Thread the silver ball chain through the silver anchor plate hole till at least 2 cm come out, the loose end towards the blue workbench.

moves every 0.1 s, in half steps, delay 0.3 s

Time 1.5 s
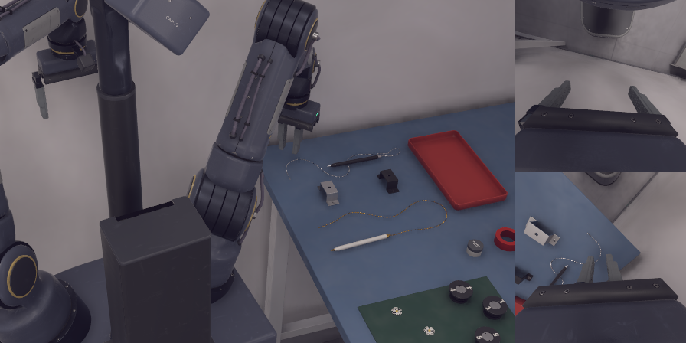C540 R529797623500600500409500542023e519684568 L422747587500600500410500455110e392678515

hold
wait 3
R498496495
hold
hold
hold
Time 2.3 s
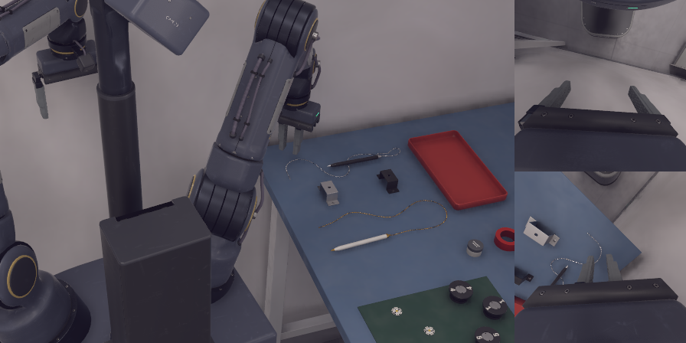C540 R529797623500600500409500542023e519684567 L422747587500600500410500455110e392678515

R500516500500502500497
R500536500500504500500
R498546499
R499542497502502501500
R499532497502502501497
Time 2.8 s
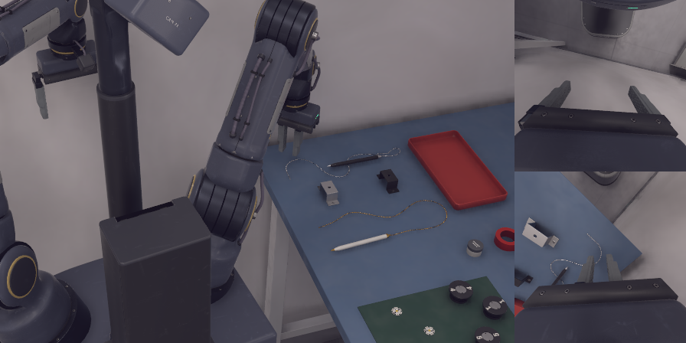C540 R529800623500600500410500543023e519685568 L422747587500600500410500455110e392678515

R499518497
R499508497
hold
R499500497501500498497
hold
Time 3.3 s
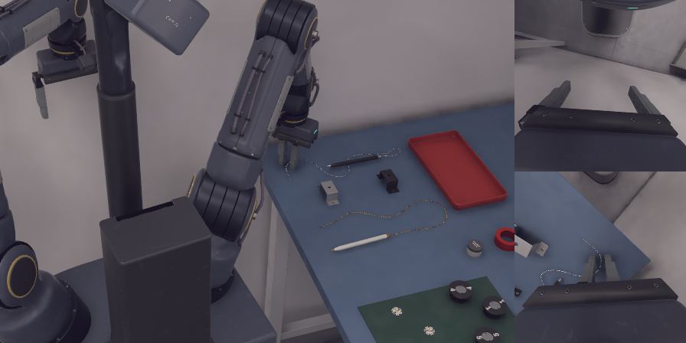C540 R529808623499600500411499545017e520688575 L422747587500600500410500455110e392678515

R498500499500500500497
hold
R499500497500500500497
hold
R499500497500500500497
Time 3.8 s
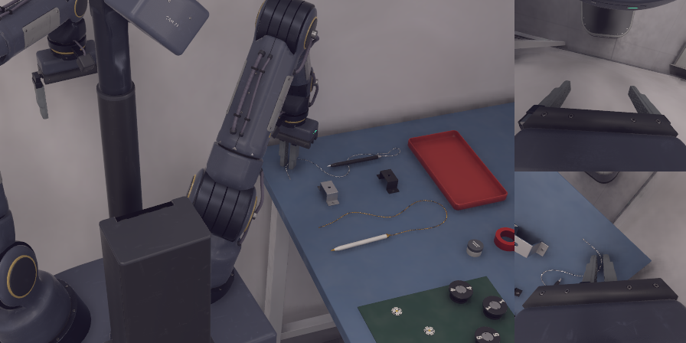C540 R529808623500600500411500545011e520688575 L421747587500600500410500455110e392678515

hold
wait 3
R499490497
R499480497
R498468499
R499462497
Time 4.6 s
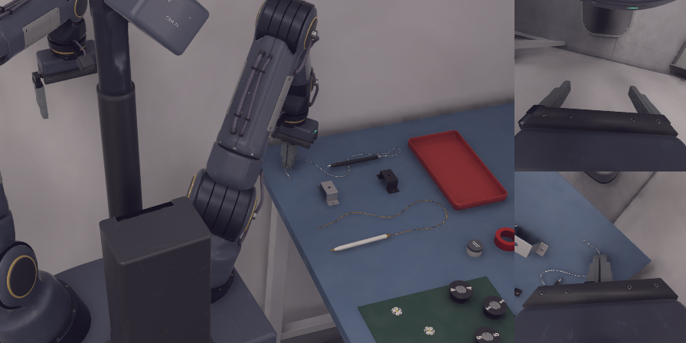C540 R529808623500600500411500545002e520688575 L422747587500600500410500455110e392678515

R501462498
R501470498
R502476496
R503478493
R511476485
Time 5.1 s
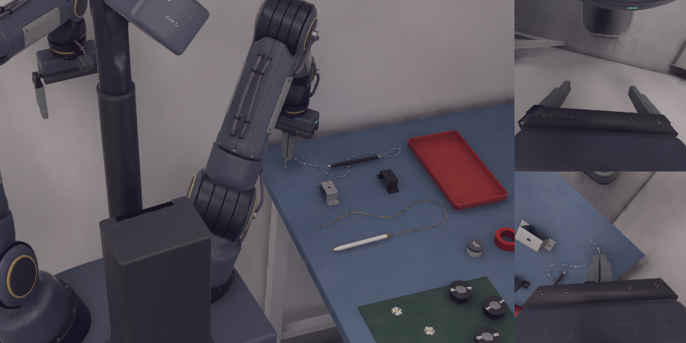C540 R529801623500600500411500545002e519685570 L422747587500600500410500455110e392678515

R521470479
R534466465
R545468455
R554476445
R559486443
